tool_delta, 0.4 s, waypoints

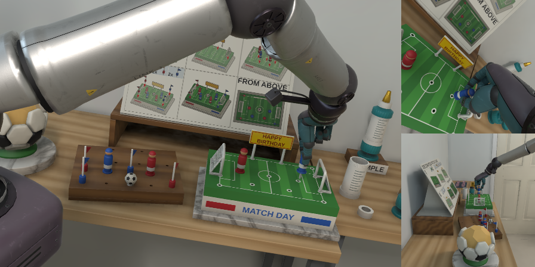R 289 405 875, 15 99 2, 6 -3 100, 5, tips 15 32 125, 15 62 126, 7 44 66, -10 42 59, -22 41 54. Camera 540, 6 40 91, 99 -15 0

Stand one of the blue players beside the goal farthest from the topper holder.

R502501508499501500495t501505499i501494499m500500500r500500500l500500499
